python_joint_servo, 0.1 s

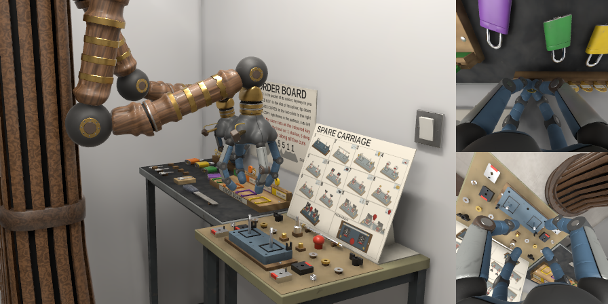R joints 13 -19 -1 130 0 -111 -97, 374 -303 184, 0 0 -100, 10 100 0, 78, tips 0 -49 179, 49 0 179, 0 48 179, -48 0 179. L joints 13 19 3 69 2 -77 -62, 719 398 55, 20 0 -98, -69 71 -14, 3, tips 0 11 178, 11 0 178, -1 -12 178, -11 -1 178. Torso joints 679. Base. Camera -355 -1538 598, 46 86 -23, 88 -47 0
right.servo_j([0.233, -0.324, -0.015, 2.265, -0.004, -1.938, -1.693])
right.gripper.move(0.078)
right.move_thumb(0.000, -0.049, 0.179)
right.move_index(0.049, 0.000, 0.179)
right.move_middle(0.000, 0.048, 0.179)
right.move_ring(-0.048, 0.000, 0.179)
left.servo_j([0.227, 0.338, 0.055, 1.207, 0.042, -1.345, -1.078])
left.gripper.move(0.003)
left.move_thumb(0.000, 0.011, 0.178)
left.move_index(0.011, 0.000, 0.178)
left.move_middle(-0.001, -0.012, 0.178)
left.move_ring(-0.011, -0.001, 0.178)
torso.move(0.679)
base.move(0.000, 0.000, 0.000)

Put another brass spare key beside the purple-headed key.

right.move_middle(0.000, 0.049, 0.179)
left.servo_j([0.227, 0.334, 0.055, 1.243, 0.043, -1.376, -1.077])
left.gripper.move(0.000)
left.move_thumb(0.000, -0.002, 0.170)
left.move_index(-0.009, 0.000, 0.165)
left.move_middle(0.001, 0.007, 0.165)
left.move_ring(0.009, 0.000, 0.165)
